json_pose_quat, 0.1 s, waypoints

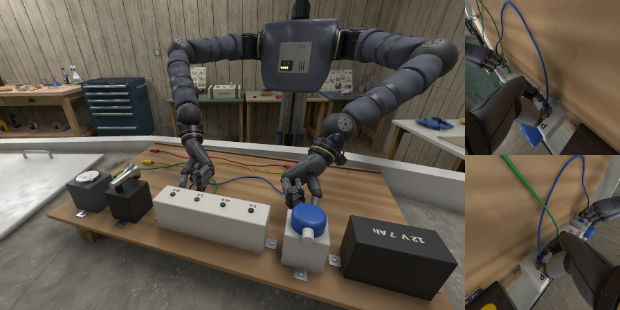R 731 -165 46, 86 -13 -49, -10 90 -42, 0, tips 17 38 124, 15 61 125, 7 45 63, -10 43 56, -22 42 51. L 713 118 43, 83 22 -51, 2 91 42, 2, tips 18 -33 124, 16 -56 126, 7 -45 63, -10 -43 56, -22 -42 51. Camera 1083 103 374, -82 -33 -46, -36 93 -2
{"right": {"position": [0.731, -0.165, 0.046], "rotation": [0.475, -0.152, 0.851, -0.164], "gripper": 0.000, "thumb": [0.017, 0.038, 0.124], "index": [0.015, 0.061, 0.125], "middle": [0.007, 0.045, 0.063], "ring": [-0.010, 0.043, 0.056], "little": [-0.022, 0.042, 0.051]}, "left": {"position": [0.713, 0.118, 0.043], "rotation": [0.460, 0.111, 0.861, 0.184], "gripper": 0.002, "thumb": [0.018, -0.033, 0.124], "index": [0.016, -0.056, 0.126], "middle": [0.007, -0.045, 0.063], "ring": [-0.010, -0.043, 0.056], "little": [-0.022, -0.042, 0.051]}}

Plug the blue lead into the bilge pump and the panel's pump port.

{"right": {"position": [0.729, -0.166, 0.044], "rotation": [0.469, -0.152, 0.855, -0.163], "gripper": 0.001, "thumb": [0.020, 0.069, 0.109], "index": [0.022, 0.029, 0.109], "ring": [-0.010, 0.043, 0.055], "little": [-0.021, 0.042, 0.051]}, "left": {"rotation": [0.462, 0.107, 0.860, 0.185], "gripper": 0.000, "thumb": [0.019, -0.065, 0.110], "index": [0.023, -0.023, 0.108], "middle": [0.006, -0.045, 0.063], "little": [-0.021, -0.041, 0.052]}}
